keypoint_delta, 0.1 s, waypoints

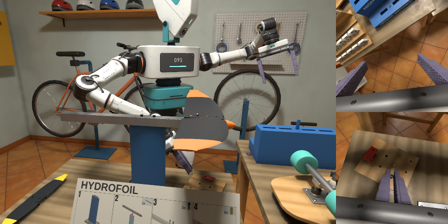R 94 476 787, 57 81 -11, -17 -1 -99, 9. L 543 105 1001, 22 94 -27, -81 33 48, 128. Base. Camera 588, 0 27 96, 100 -1 0

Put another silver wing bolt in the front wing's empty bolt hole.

R448401493500495455494495475 L501500500498499502497502499 B500500500
